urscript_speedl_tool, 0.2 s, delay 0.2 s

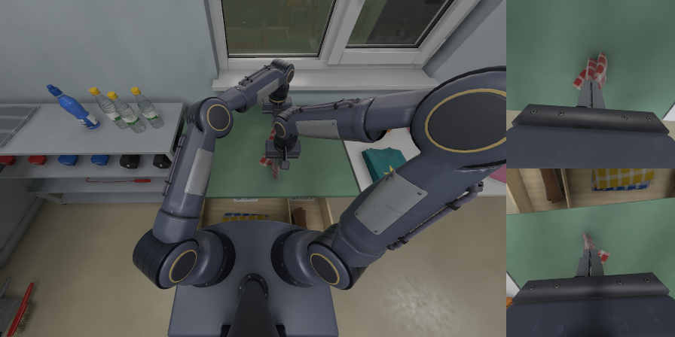R 97 552 338, 0 100 5, -100 0 -1, 2. L 92 552 542, 0 100 -5, 100 0 1, 2. Base. Head 0 60. Camera 1481, 0 87 50, 100 0 0

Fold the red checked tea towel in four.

speedl(in_tool([0.001, 0.015, 0.028, 0.00, 0.00, 0.00]), a=5) # right
rq_move(252) # right
speedl(in_tool([0.001, -0.008, 0.028, 0.00, 0.00, 0.00]), a=5) # left
rq_move(255) # left
set_base([0.000, 0.000, 0.00])
set_head([0.00, 0.00])
